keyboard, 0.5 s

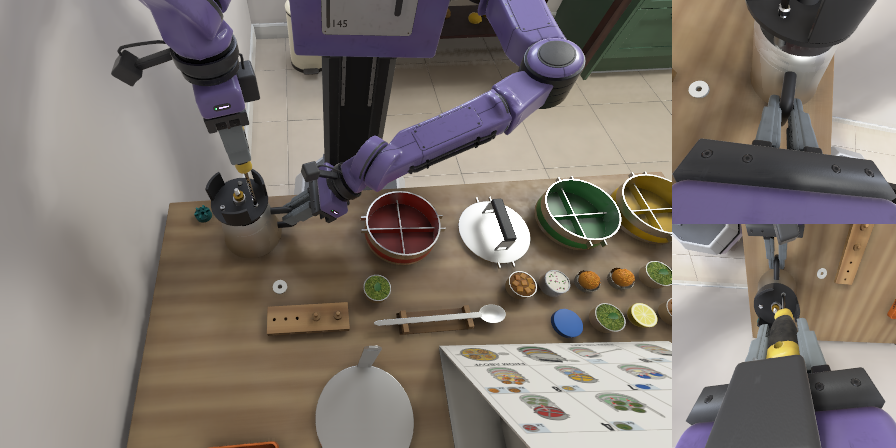R -138 386 352, 0 100 0, 32 0 -95, 33. L -84 612 374, -76 64 -9, -12 0 99, 14. Base. Camera 674, 1 87 50, 100 -1 0

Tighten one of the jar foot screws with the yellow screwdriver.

R> a1 f1 e64 x10 L> x14
